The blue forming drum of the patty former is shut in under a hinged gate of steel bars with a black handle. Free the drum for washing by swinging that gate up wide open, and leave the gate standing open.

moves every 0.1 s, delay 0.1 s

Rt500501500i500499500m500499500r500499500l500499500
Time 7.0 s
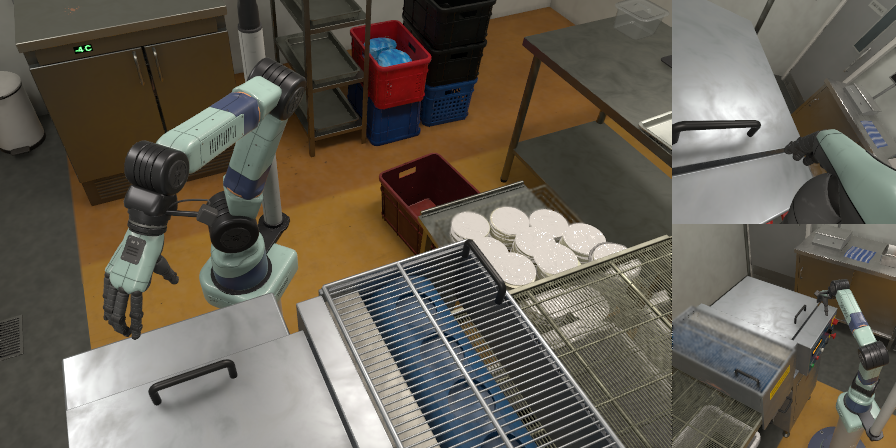C547 R424699394500600500460500408096t515488623i521606624m504606625r487607622l472604602e470668506

R503500501500498500500t500512501i500488501m500488500r500488500l500491505
R508499502499496500500t500512501i500486501l500492504
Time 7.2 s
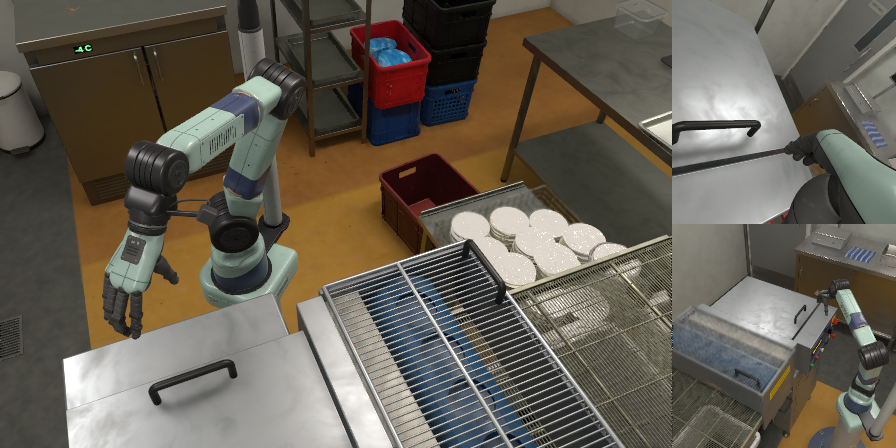C547 R424699394500600500460500408096t515489623i521604625m504605625r487605622l472603603e470668506

R519498504498491501500t500514501i500487500m500488500r500489500
R531496507497486501500t500513500i500488500m500488500r500488500l501489503
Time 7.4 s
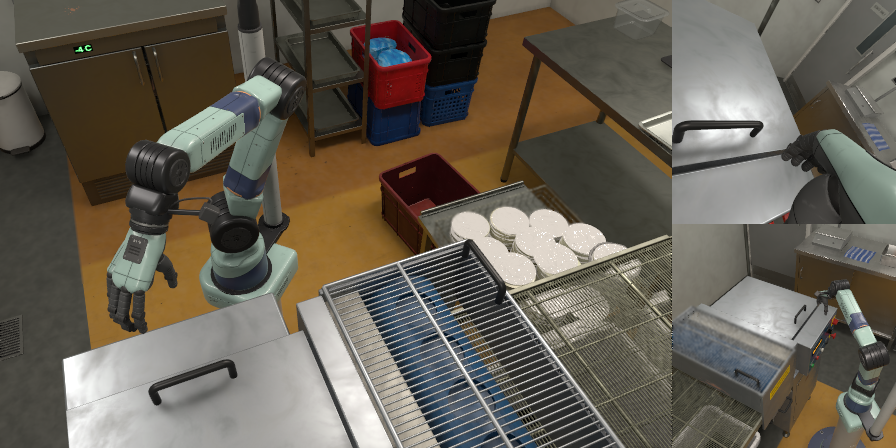C547 R425699394500600500462500407083t515498624i521594625m504597625r487597622l472597606e470668506

R543495510496481501500t500513500i500488500m500488500r500488500l500487502
R552494512495478501500t500512500i500488500m500488500r500489500l500488501
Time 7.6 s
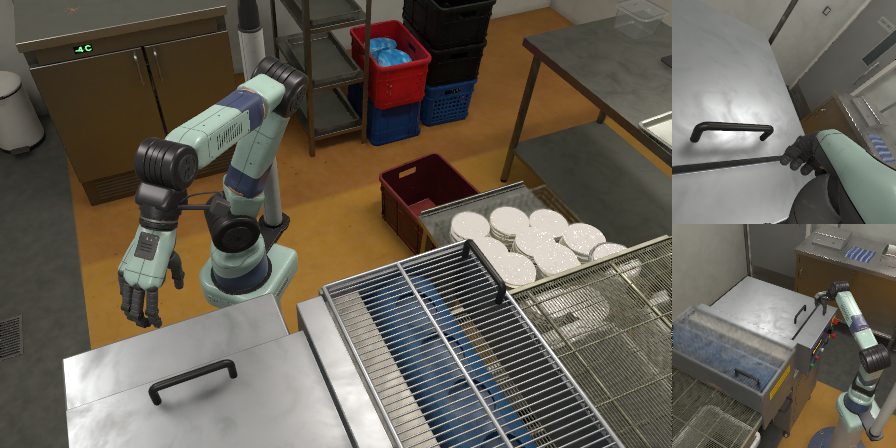C547 R431698395499600498471498404063t515508625i521585625m504587625r488588622l473588610e471669509

R557493513495476501500t500511500i500490500m500488500r500488500e506509529
R559493514495476501500i500495500m500495500r500495500l500499499
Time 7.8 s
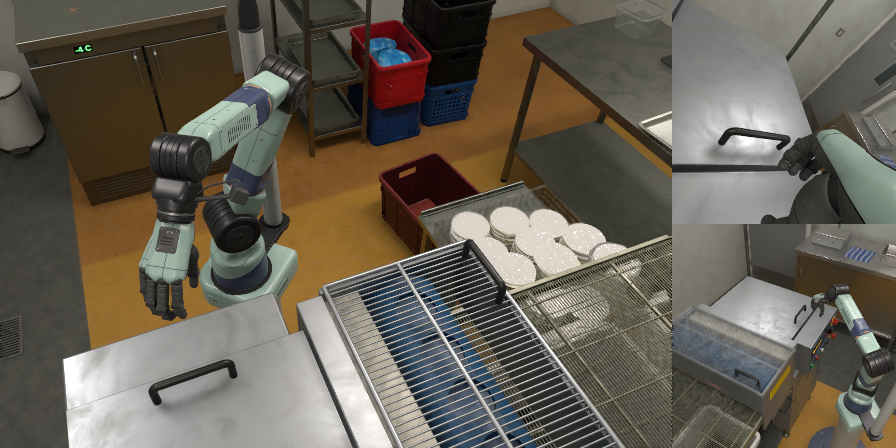C547 R440697397499600495484494401049t515515625i521577625m504580625r488581622l473579610e472670514

R560493515495476501500t500502500i500497500m500495500r500495500l500498499e503509526
R560494515495477501500t500499500m500499500r500497500l500496500e506510523
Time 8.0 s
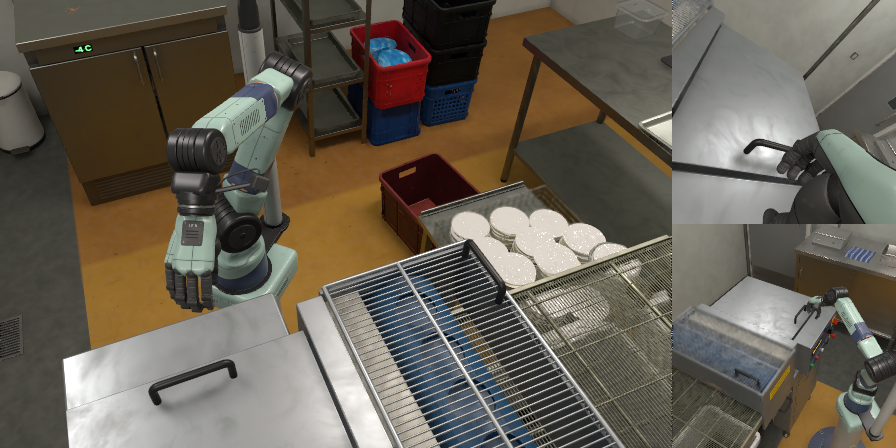C547 R450696399499600491498491400040t515520625i521574625m504576625r488576622l473579609e473671519

R560494515495477501500t500505499i500495499m500497499e506510520
R560494515495476501500t500501500i500499500m500499500e507509517
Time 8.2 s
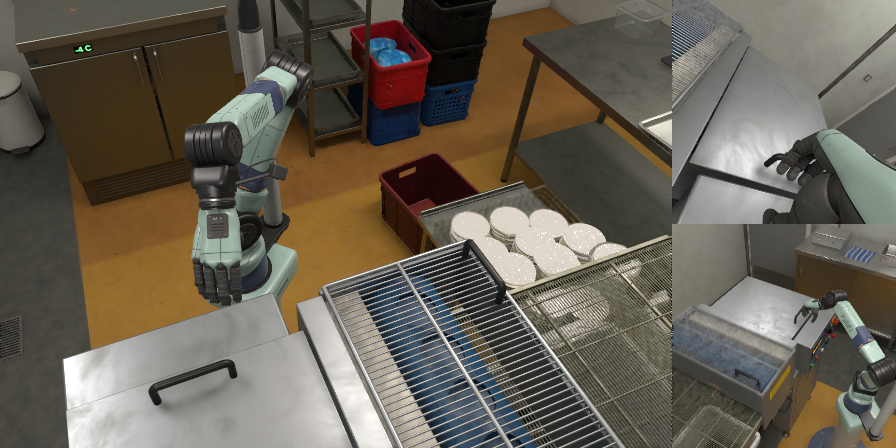C547 R460695402499599488512489401039t515519625i521573625m504574625r488574622l473576609e474673523

R561494515495476501500t500507499i500497500m500498500e507509515
R561495515495476501500t500499500i500502500m500499500e508509512
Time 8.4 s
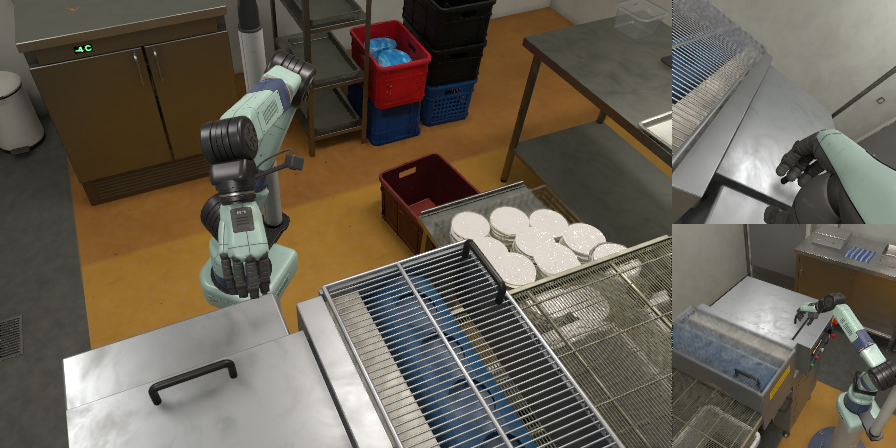C547 R468694403500599486522487403035t515522624i521571625m504573625r488573622l473575609e475675526

R560495515495477501500e505507510
R560496515495476501500i500502500e505506508
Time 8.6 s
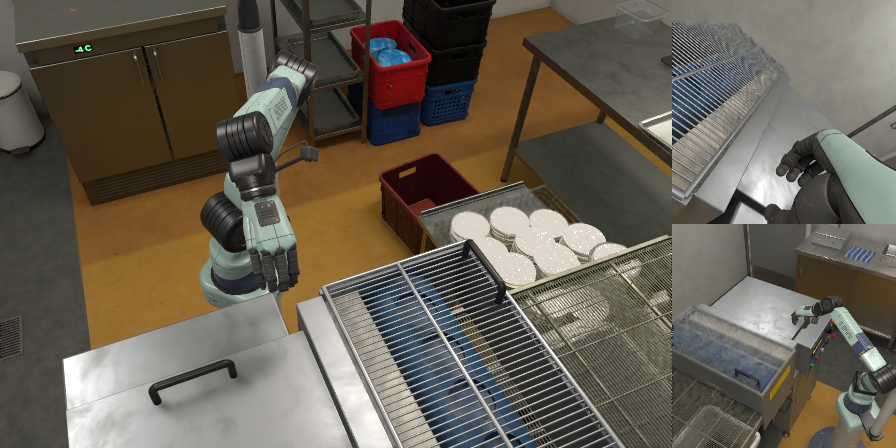C547 R481693406502598483539484409034t515523624i521571625m504572625r488573622l473575610e477676528

R559496515495476501500e502504506
R560497514495476501500e502503504
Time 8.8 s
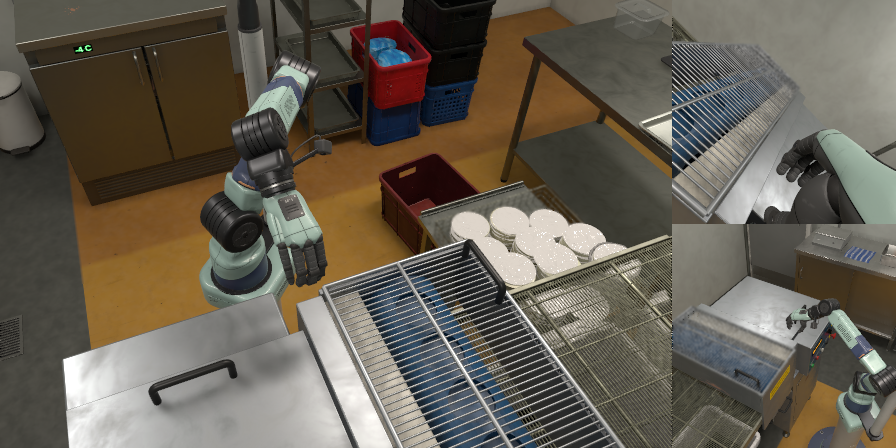C547 R491692409503598480551481416036t515521624i521572625m504572625r488573622l473575610e478677530

R560497514495477501500e504503502
R560497514495477500500e503501499
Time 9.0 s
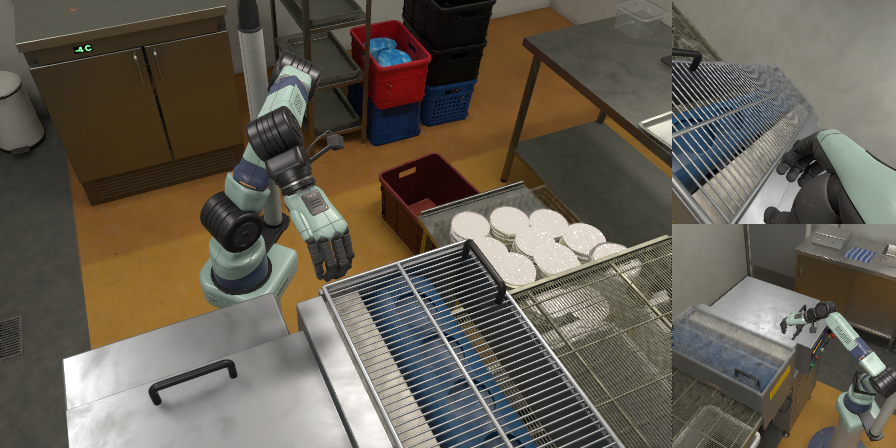C547 R501692411505597478562480425036t515521624i521572625m504572625r488573622l473575610e478678531

R560498514496477500500e502499497
R560499514496476501500e496495494
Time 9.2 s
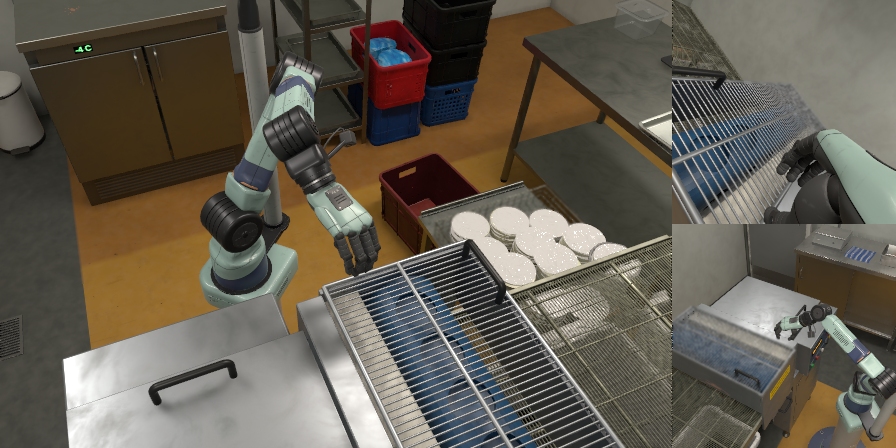C547 R512691413508597476572478434036t515521624i521572625m504572625r488573622l473575610e479679531

R560500514495476501500e498495492
R560501513495476501500e497494489
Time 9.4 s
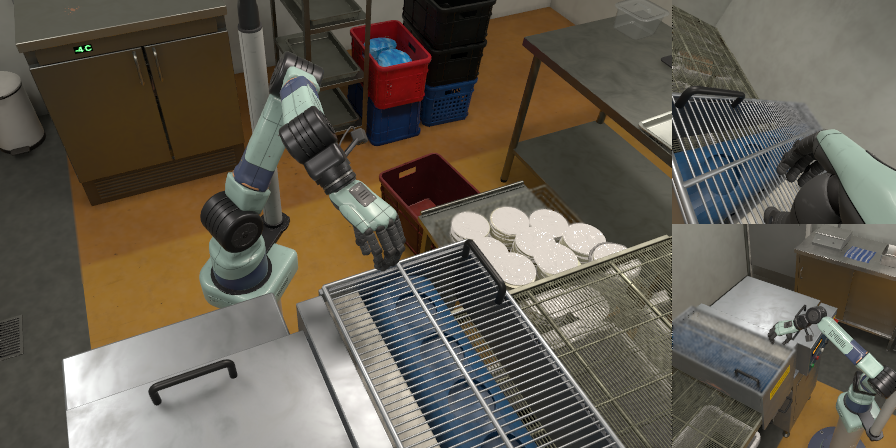C547 R519691415510596475579477442036t515521624i521572625m504572625r488573622l473575610e479678530

R560502513495476500500e497493486
R560504512495476500500e496491482
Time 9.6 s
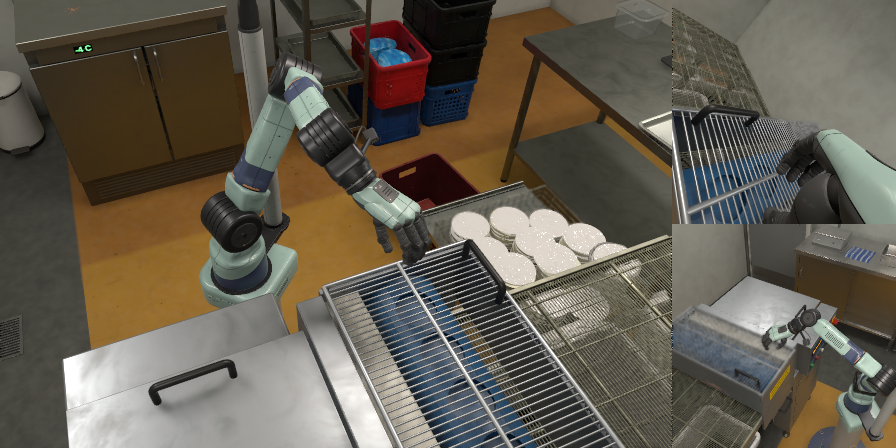C547 R532691417513596474588477458036t515521624i521572625m504572625r488573622l473575610e479677528

R559506511495477500500e498491479
R559508511495477501500e502493476
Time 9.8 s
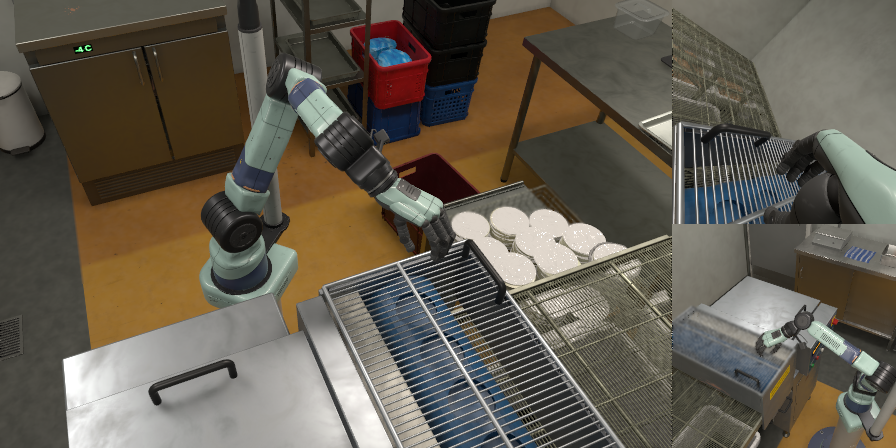C547 R543692419516595473593476472036t515521624i521572625m504572625r488573622l473575610e478676525

R556511509495477501500e506495473
R551515506495476501500e511498471
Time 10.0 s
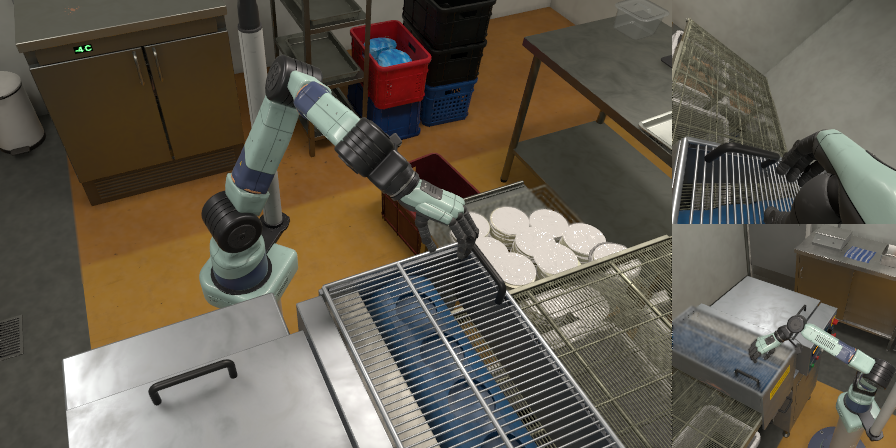C547 R553693421519594473596476485036t515521624i521572625m504572625r488573622l473575610e478675521

R543520502495477500500
R534525498495477500500
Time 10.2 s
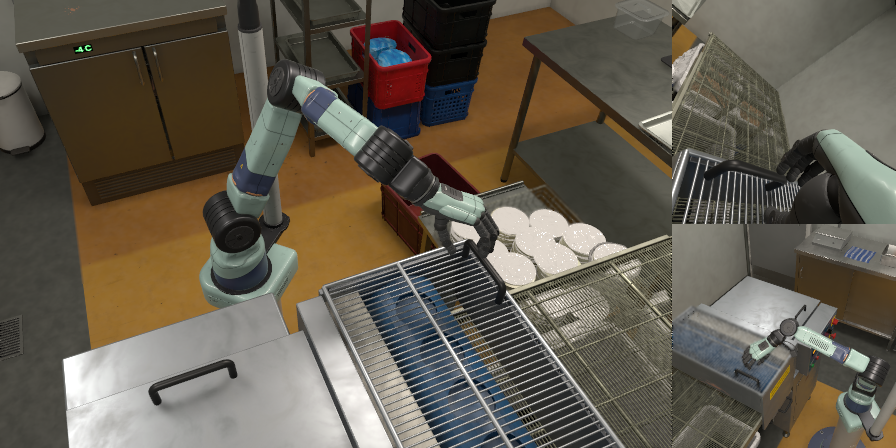C547 R561696422522594473597477499036t515521624i521572625m504572625r488573622l473575610e480674517

R524528495496481500500
R515528493497485501500
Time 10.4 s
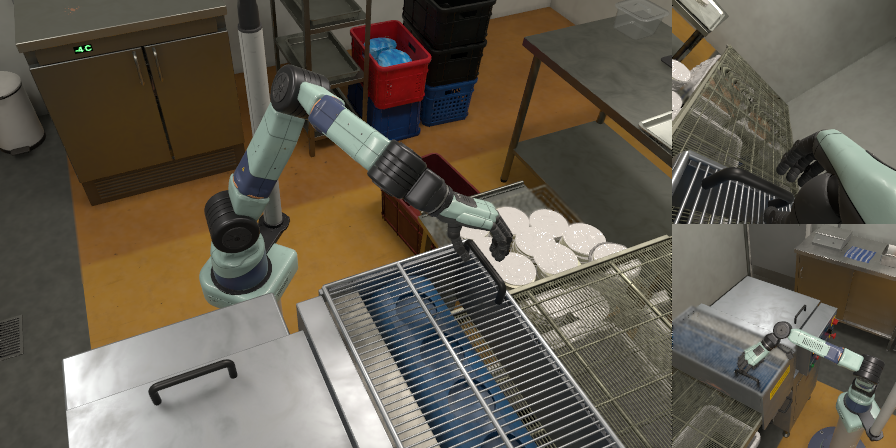C547 R567700422525593473597477513036t515521624i521572625m504572625r488573622l473575610e482674512

R510525494498491500500
R506521494
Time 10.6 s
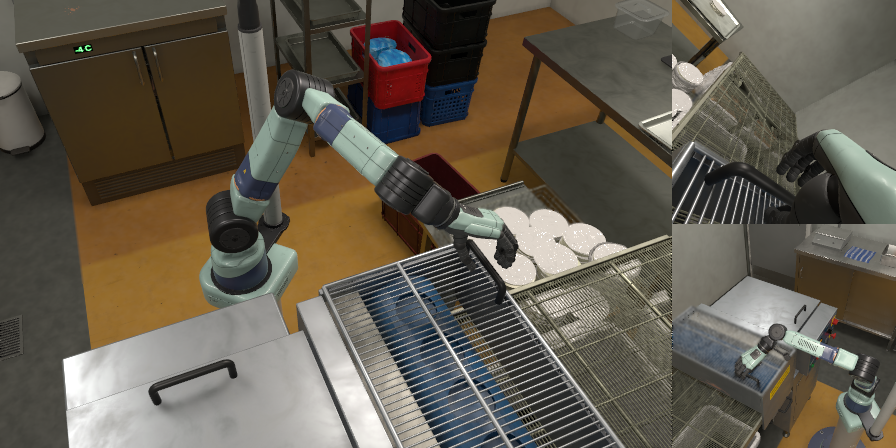C547 R569704421527593474596478519036t515521624i521572625m504572625r488573622l473575610e484675508

R504516495
R503511497
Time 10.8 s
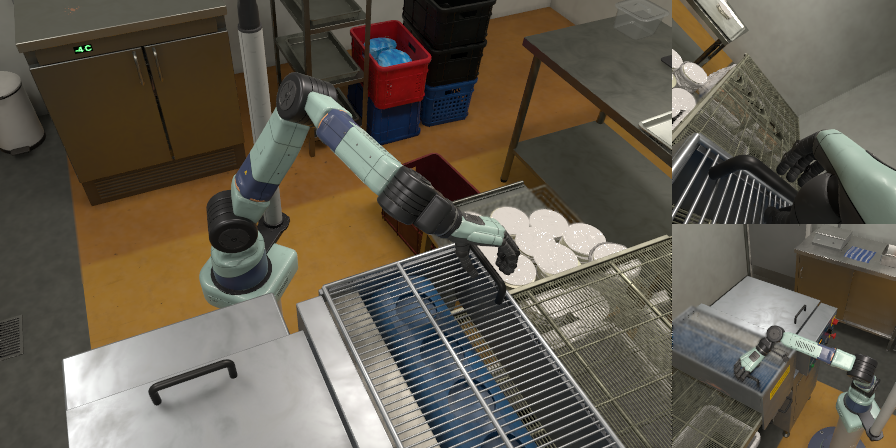C547 R571708420528592474595478523036t515521624i521572625m504572625r488573622l473575610e486676507

R502506498
hold
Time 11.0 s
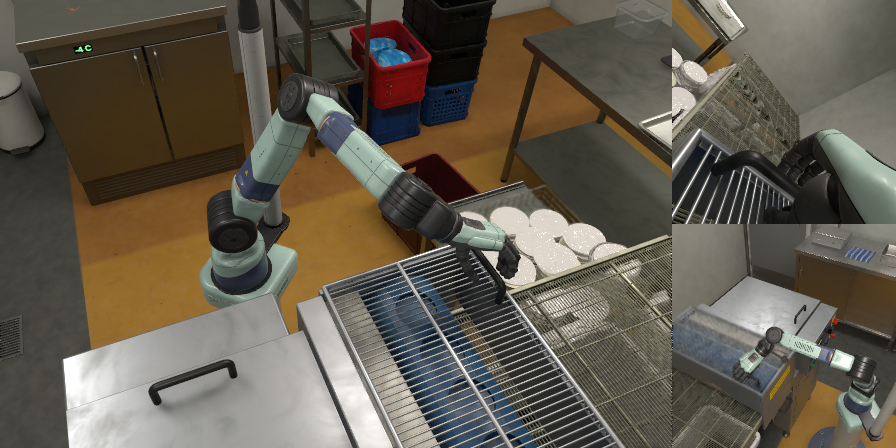C547 R571710419528592474595478523036t515521624i521572625m504572625r488573622l473575610e487676506

hold
hold
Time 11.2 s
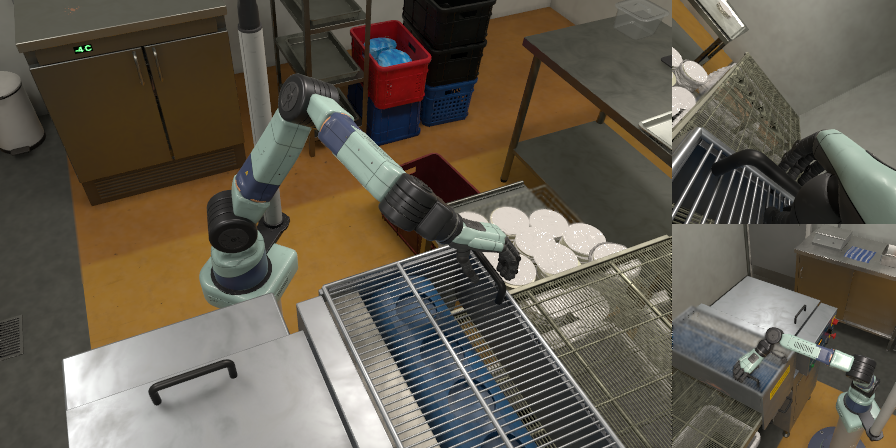C547 R571710419528592474595478523036t515521624i521572625m504572625r488573622l473575610e487676506

Rt500504500i500496500m500496500r500495500l500496500
hold
Rt500504500i500496500m500496500r500494500l500496500
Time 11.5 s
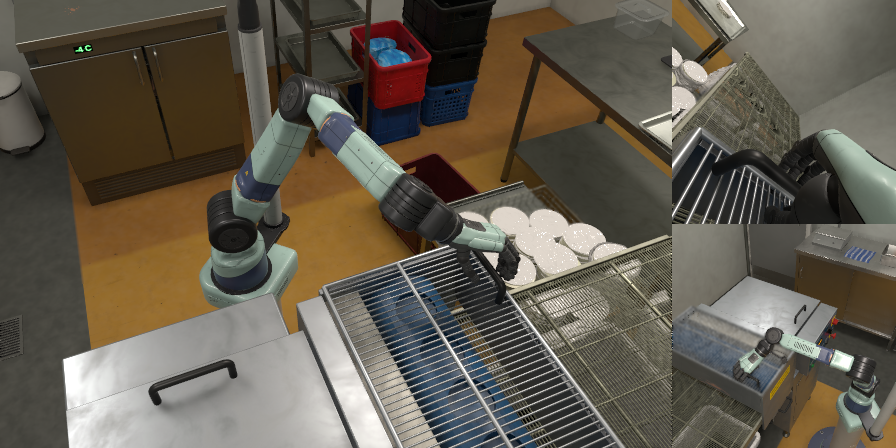C547 R571710419528592474595478523034t515522624i521571625m504571625r488572622l473574610e487676506

Rt500503500i500496500m500496500r500494500l500495500
Rt500503500i500496500m500496500r500494500
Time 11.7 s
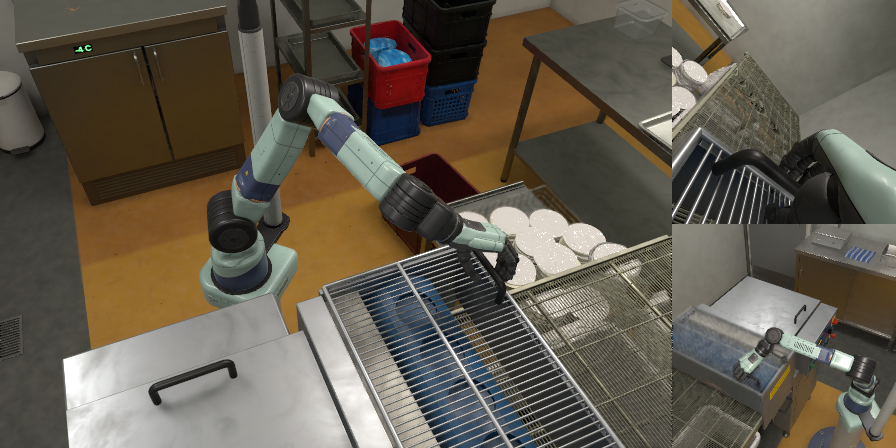C547 R571710419528592474595478523027t515525624i521568625m504568625r488567622l473570610e487676506

Rt500503500i500496500m500496500r500494500l500495500
Rt500504500i500496500m500496500r500494500l500495500
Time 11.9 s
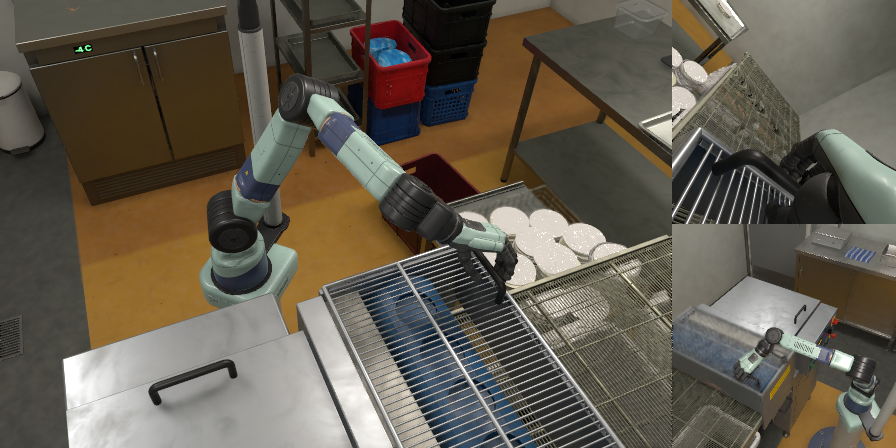C547 R571710419528592474595478523023t515527624i521565625m504565625r488563622l473567610e487676506

Ri500496500m500496500r500494500l500494500
Rt500504500i500496500m500496500r500499500l500494500
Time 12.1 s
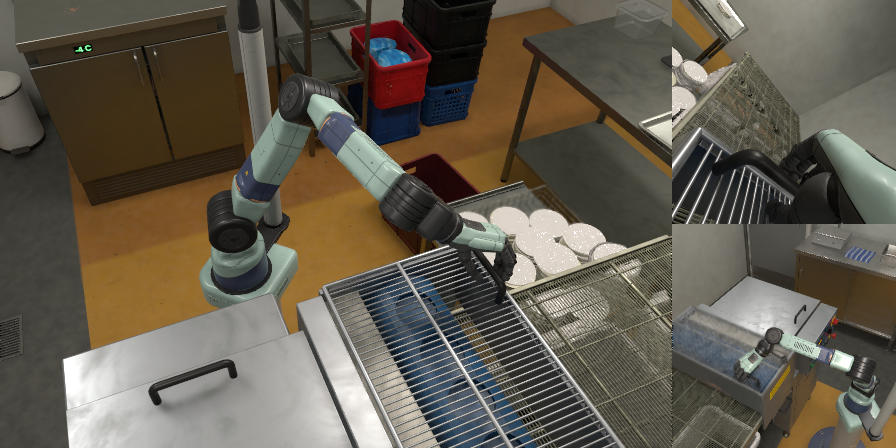C547 R571710419528592474595478523018t515529624i521563625m504562625r487560622l472564610e487676506

Rt500504500i500496500m500495500r500500499l500498500
Rt500504500i500496500m500495500l500500499
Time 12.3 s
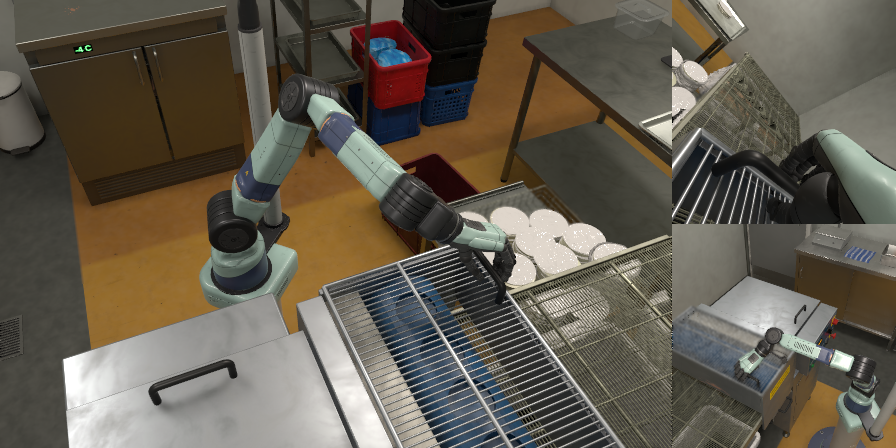C547 R572710419528592474595478523014t515531624i521560625m504560625r487559622l472561610e487676506

Rt500504500i500495500m500495500
Rt500504500i500495500m500495500
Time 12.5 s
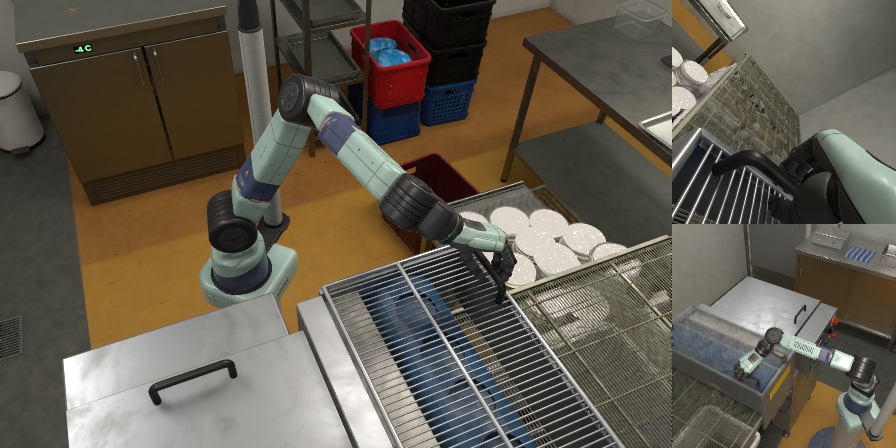C547 R572710419528592474595478523008t515534624i521558625m504556625r487560622l472562609e487676506

Rt500504500i500495500m500495500
Rt500504500i500495500
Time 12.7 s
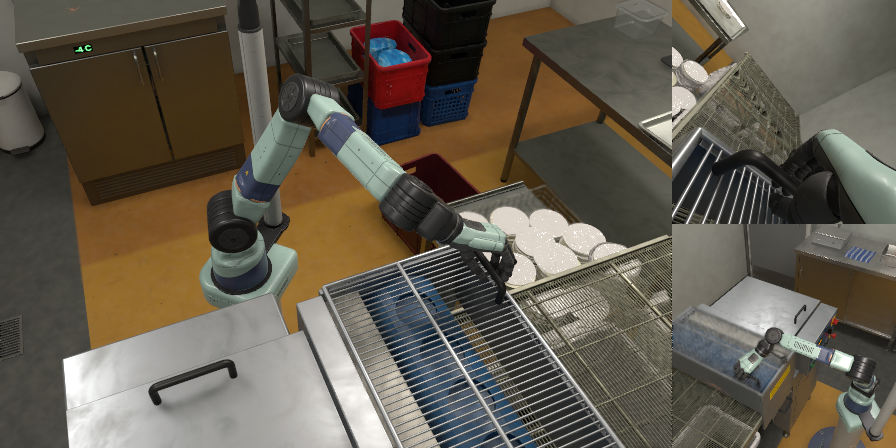C547 R572710419528592474595478523003t516536624i521554625m504553625r487560622l472562609e487676506

Rt499504500m500498500
Rt499504500
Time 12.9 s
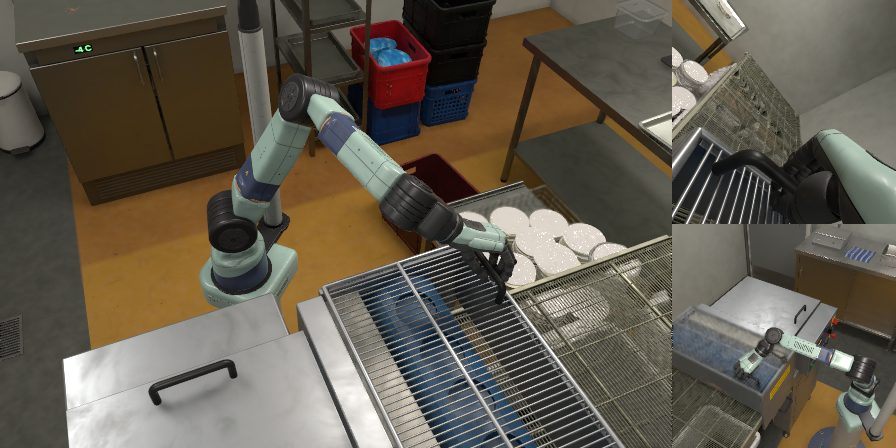C547 R572710419528592474595478523000t516539624i521552626m504551625r487560622l472562609e487676506

Rt500502500
Rt501510497i499493498m500497499r500498499
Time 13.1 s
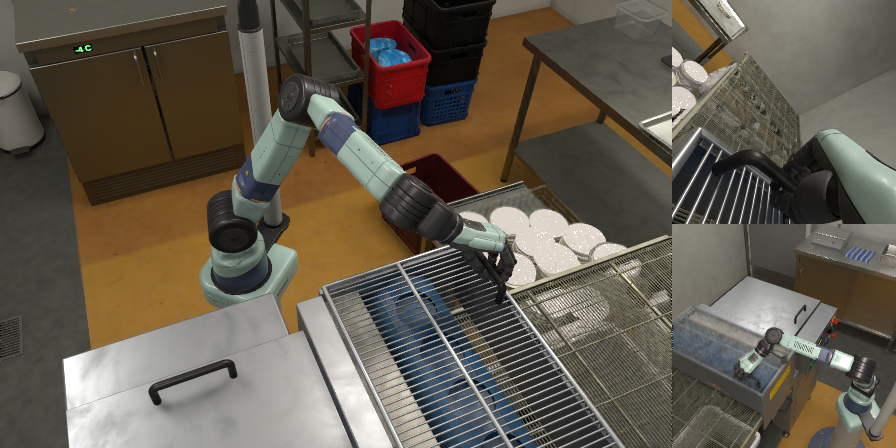C547 R572710419528592474595478523000t515540625i521552626m504551625r487560622l472562609e487676506

R499496500501500499500t503523490i499485494m500493497r500497499
R498491499501500498500t505533482i498479490m501490495r501495498l501498500
R497482499502500495500t505532482i496479490
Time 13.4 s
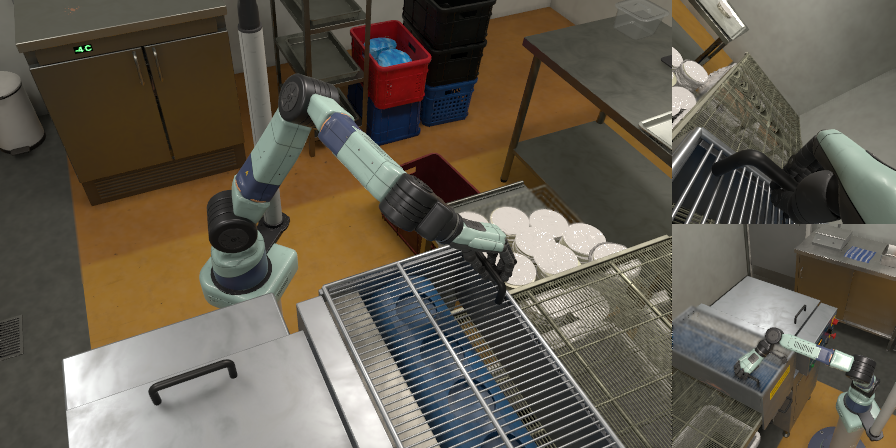C547 R572710419528592474595478523000t515542624i522551626m504548625r487560622l472562609e487676506

R494471498503500492500t504531483i495479490m501492496r501495498l501497500
R491460497504500489500i496478489
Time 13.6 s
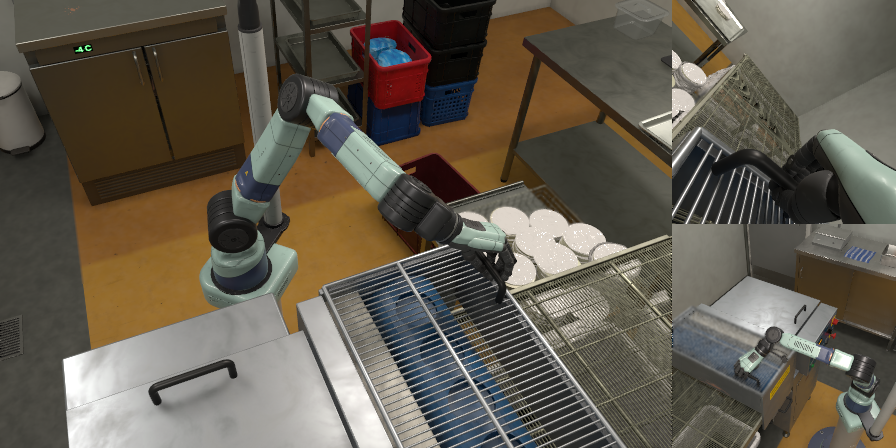C547 R571709419530592475594476523000t515544623i522550626m505547624r488560621l472562609e486676506

R486450495506500486500
R481443493507500484500i497477488l500497499
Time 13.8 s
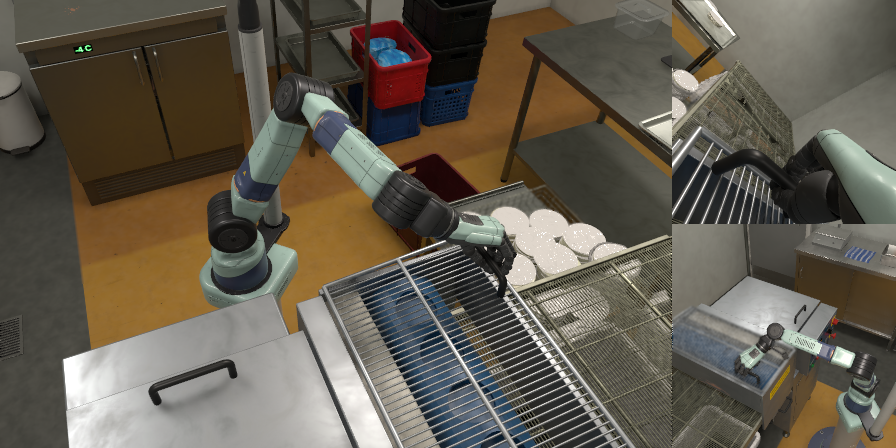C547 R571703419535591477593470523000t516544623i522551626m507546624r488559621l473561609e484674504

R475440491508501482500
R471440489508501481500i497478489l501497499
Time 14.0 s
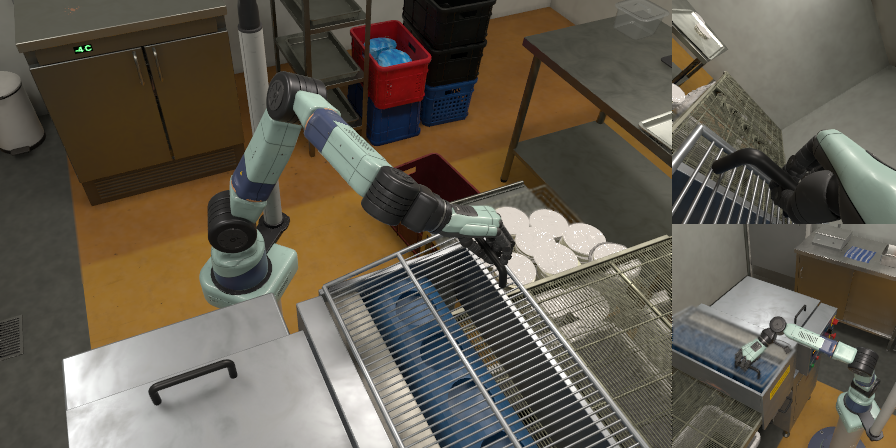C547 R568695418543588480590461522000t516543623i522550626m507546624r488559621l472561609e480672503

R467442487508501481500t503531483
R463444486508500481500
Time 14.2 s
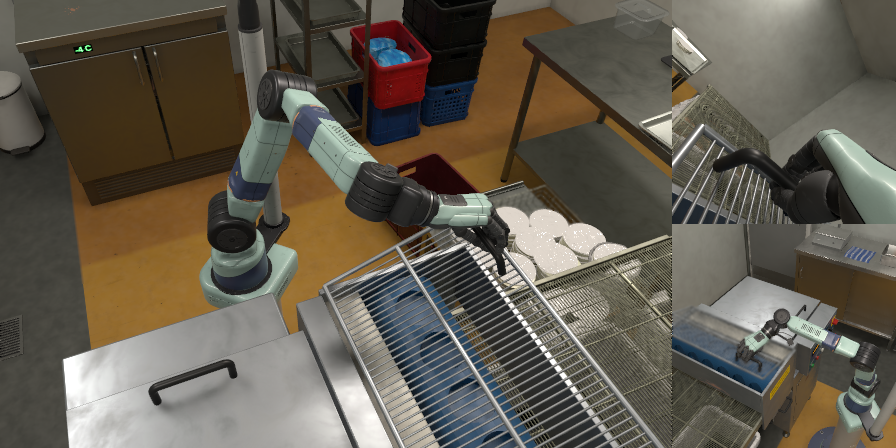C547 R566687417550585483586454521000t516543623i521550626m507546624r488559621l472561609e475669501

R459447484508500481500i497477489l501498500
R456451483508500481500
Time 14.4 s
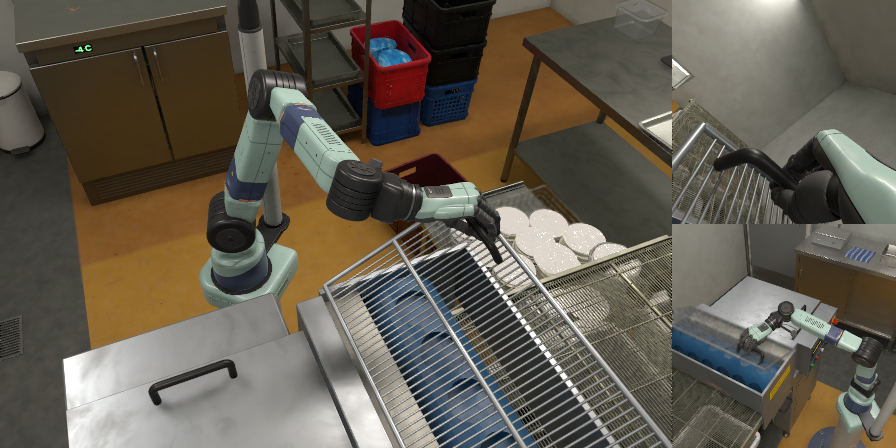C547 R560676414561578487579441518000t516543623i521551626m507546624r488559621l472561609e470667499

R453454481508501481500
R449459480509501481500t502531483l502498499
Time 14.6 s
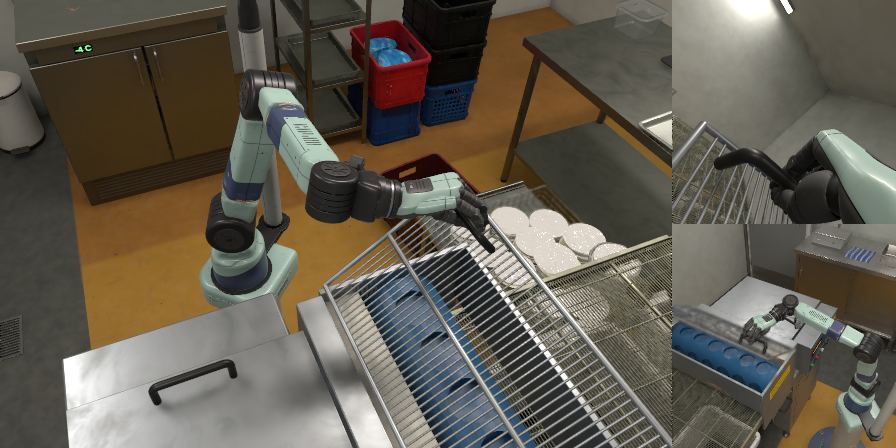C547 R553667412569571490572432515000t516543623i522551626m507545624r488559621l472561609e466666497

R447463479509500481500
R444467478509500482500
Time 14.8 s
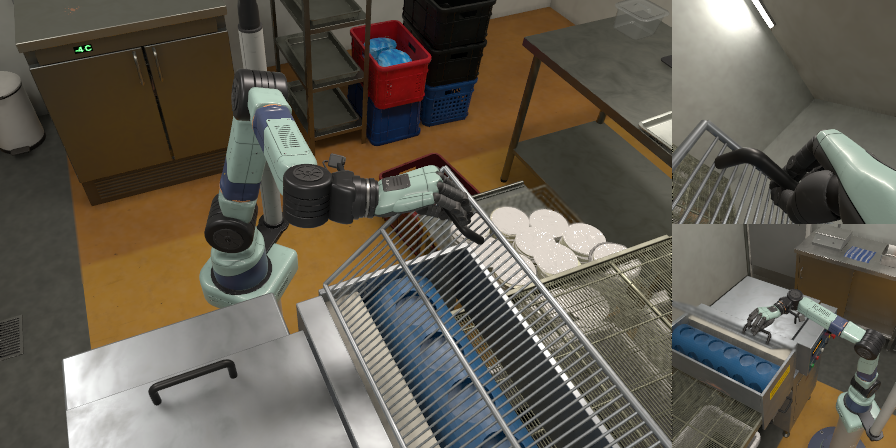C547 R546660409577564493564424512000t516543623i522551626m507545624r488559621l472560609e462665495

R443472478508500482500
R441477477508500482500l501500500
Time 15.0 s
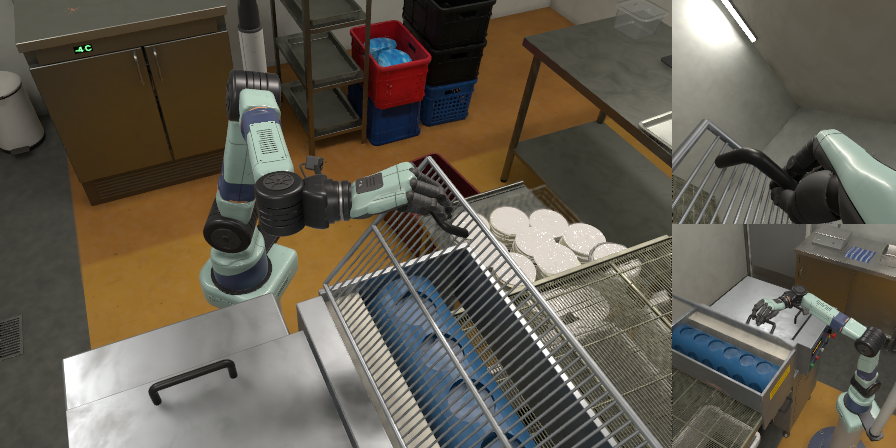C547 R537653405583555496555417508000t516543623i522551626m507545624r488559621l473560609e460664493

R440481477508500481500
R438486476508500481500
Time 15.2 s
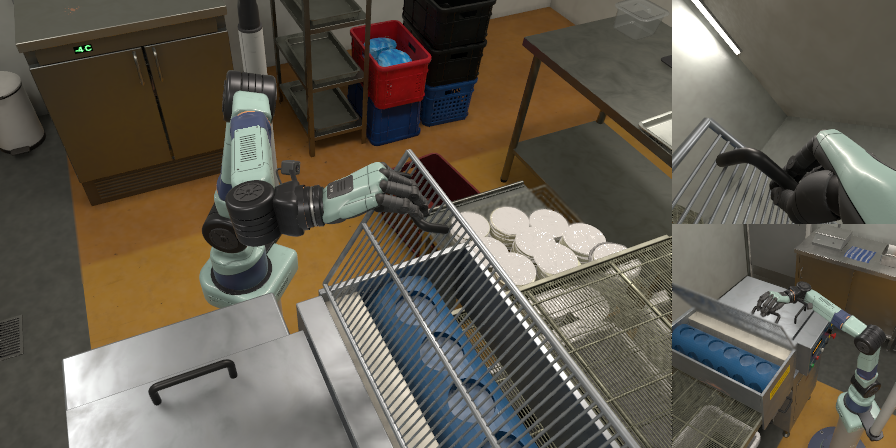C547 R528649402589546498546411505000t516543623i522551626m507545624r488559621l472561609e458664491

R438491476509500481500t502531484r500497499l502499500
R439496476508499481500
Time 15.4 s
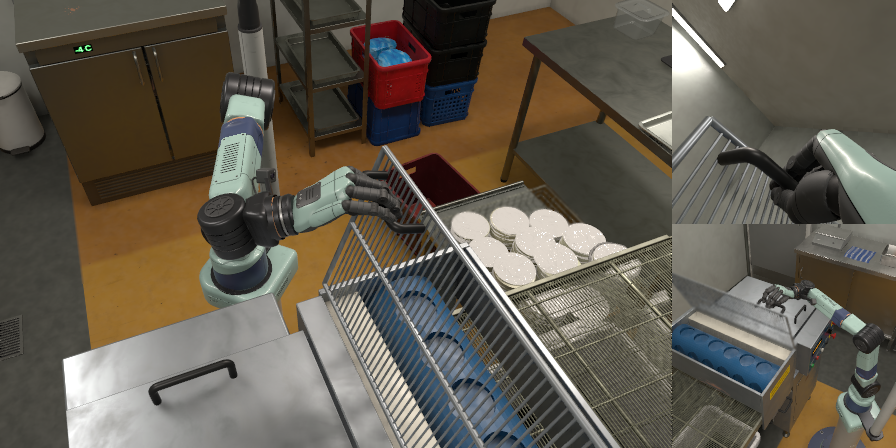C547 R518646398593536500536407501000t516543623i522550626m507545624r488558621l472561609e458664489

R441500477508499482500
R447504479507499484500
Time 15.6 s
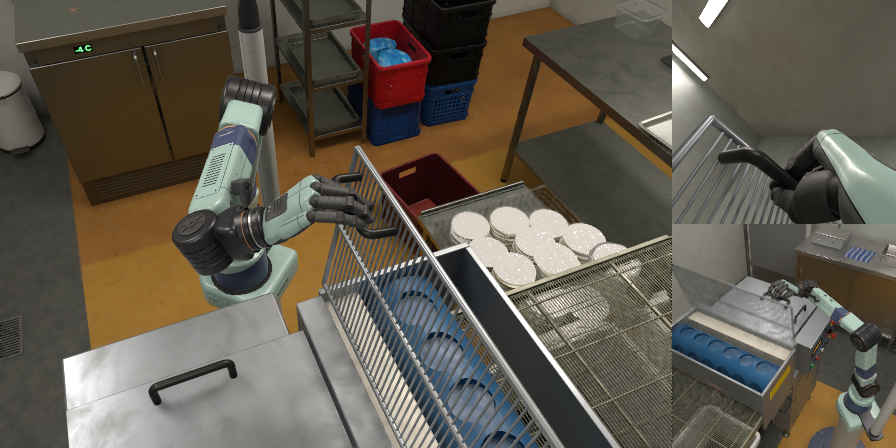C547 R511644395596528501528404497000t516543623i522550626m507545624r488558621l473562609e459664485

R453506481506500486500
R462507485505500488500
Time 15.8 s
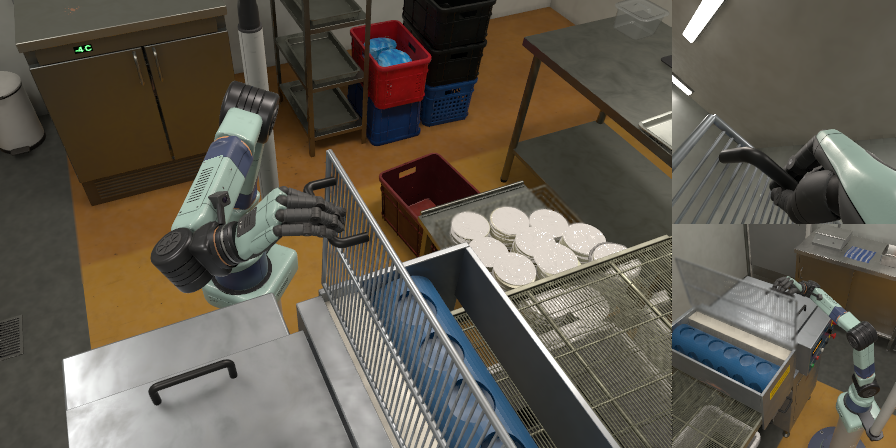C547 R499644390599515502515401492000t516543624i522550626m507545624r488558621l473562609e460665481

R470507488504500491500
R480506492503499494500
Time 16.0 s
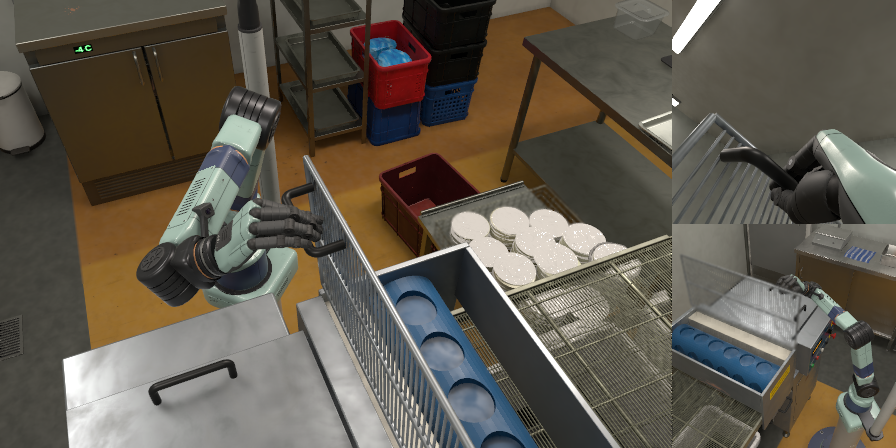C547 R492645387600507502507401490000t516543624i522550626m507545624r488557621l473562609e460666478

R487504495502499496500
R493502498
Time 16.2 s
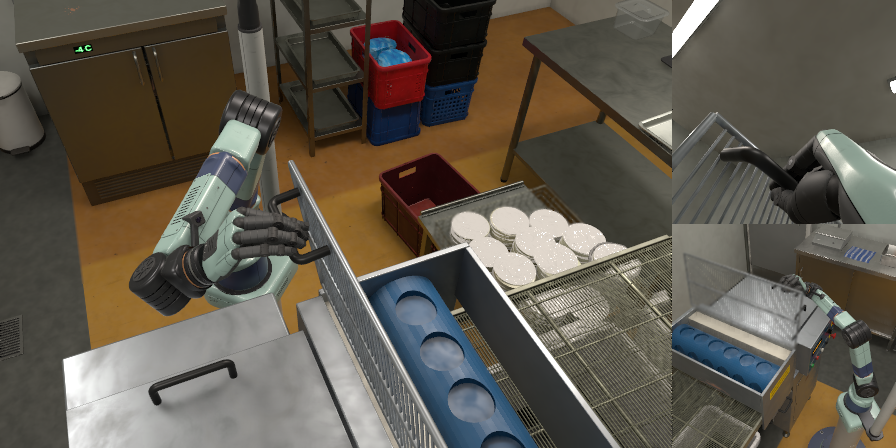C547 R488646386600503502503401488000t516543624i522550626m507545624r488557621l473562609e461667475

R497500500501500499500t502531483
hold
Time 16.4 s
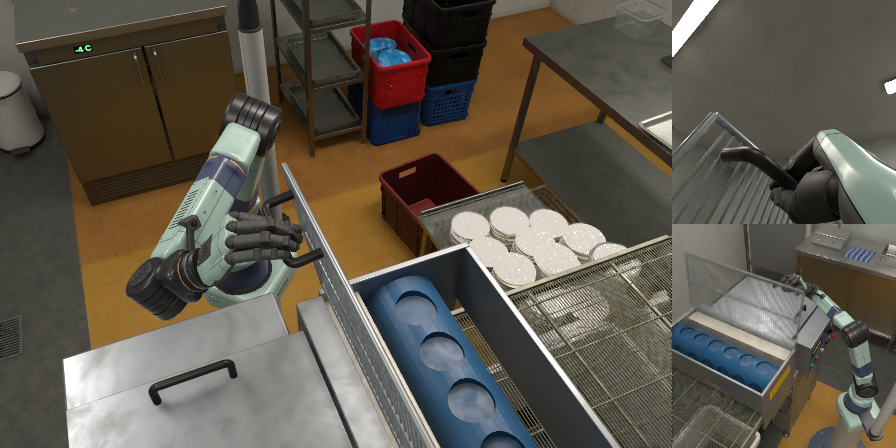C547 R486647385600501503501401487000t516543624i522550626m507545624r488557621l473562609e461667474

hold
Rt501529485i497479490r500499500
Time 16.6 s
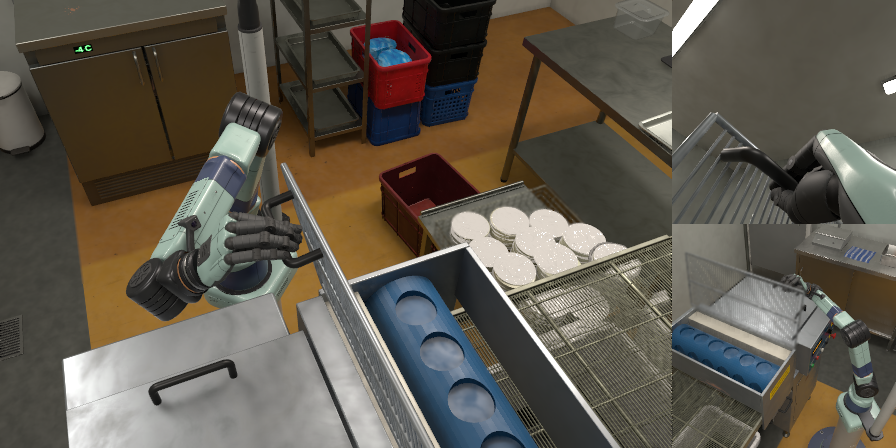C547 R486646385600500503500401487000t516543623i522550626m507545624r488557621l473562609e461667475

R498501500t500515494i498490496m499497498l500499500
R497501500t500499500i500501500m500501500r500501500l500501500
R494501500t500498500i500502500m501502500r500502500l500503500
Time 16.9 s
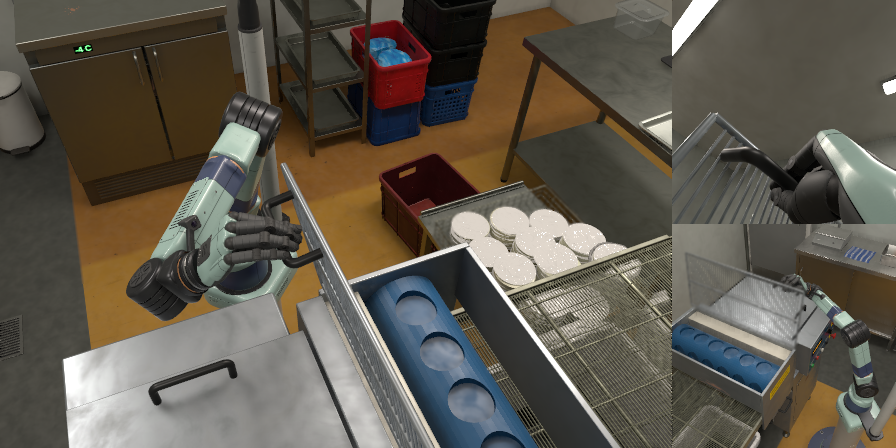C547 R486647385600500503500401487000t516542624i521551626m507545624r488557621l473562609e461667475

R490500500t500496500i501506501m501504500r500504500l501504500e495499498
R482500499t499488500i500512500m501510501r500511500l500510500e494499496
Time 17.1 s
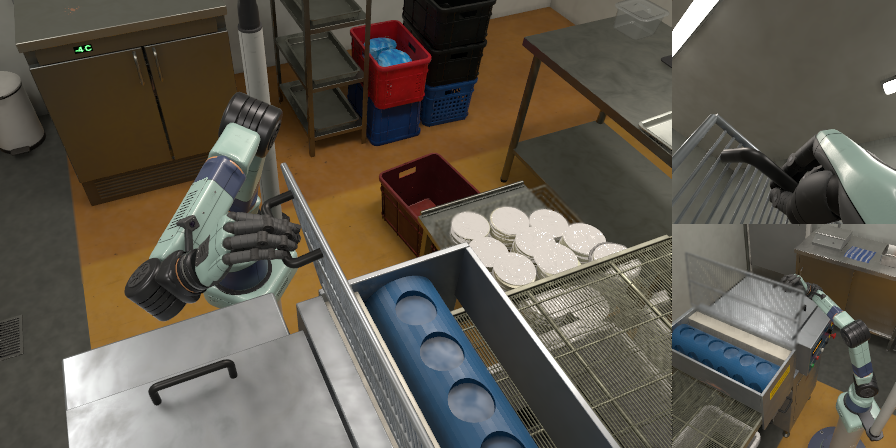C547 R485647385600500503501401487000t517541624i522552626m507546624r488560622l473564609e461667474

R474500500t497472500i501523500m501521502r500519499l499521500
R463500501500502501500t498466500i500531499m499537500r500534499l499528497
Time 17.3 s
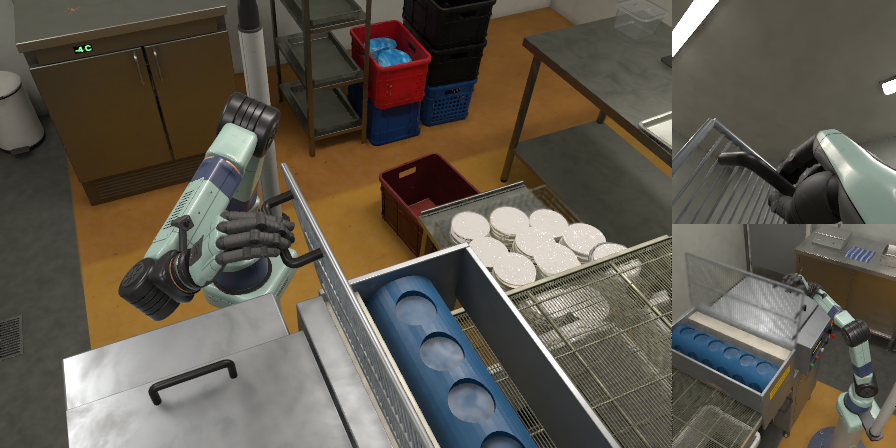C547 R482647385600500503501401487010t516533624i522560626m509556626r488567621l473571609e460667474

R455500504500503500500t499464500i500530500m496543497r500534501l499526494
R451500508500508500500t500475500i500528499m498531500r500523500l500518493
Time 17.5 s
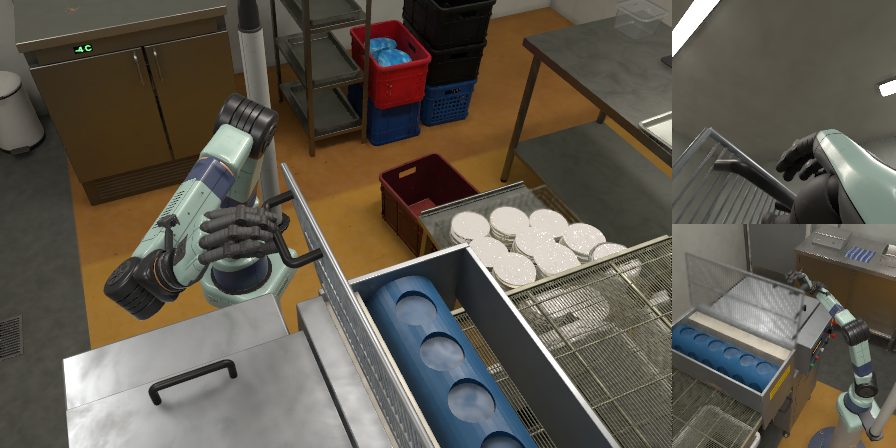C547 R476647385600501502501401487056t515510625i522581626m508579626r488590622l472591608e459667473

R451500513500512500500t500484498i499517498m497519499r500511499
R455499519500514500500i499510497m498508500e476489532
